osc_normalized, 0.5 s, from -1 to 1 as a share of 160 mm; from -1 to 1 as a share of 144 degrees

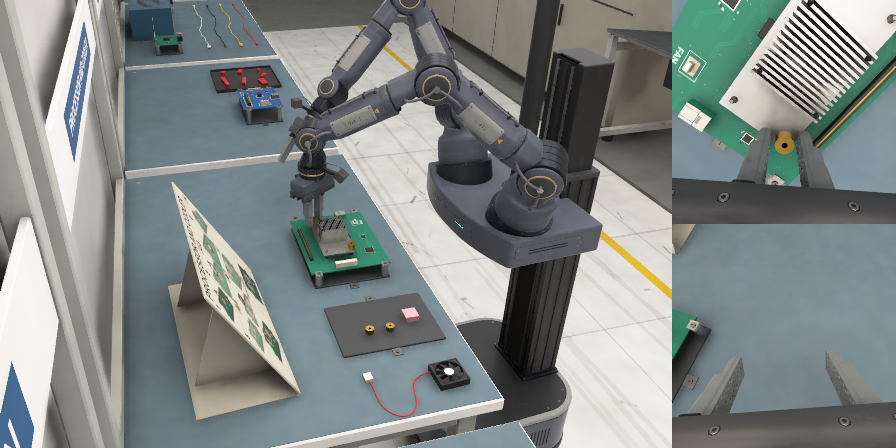R 544 -237 116, 60 22 -77, 34 -94 0, 78. L 551 -14 68, -1 0 -100, 86 50 -1, 24. Base. Camera 957 1341 908, -28 -81 -52, -95 32 0

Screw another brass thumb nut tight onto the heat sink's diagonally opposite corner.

[0.000, 0.000, 0.000, 0.000, 0.000, 0.000, -0.41, 0.001, 0.004, -0.004, 0.001, -0.003, 0.002, 0.94, 0.000, 0.000, 0.000]
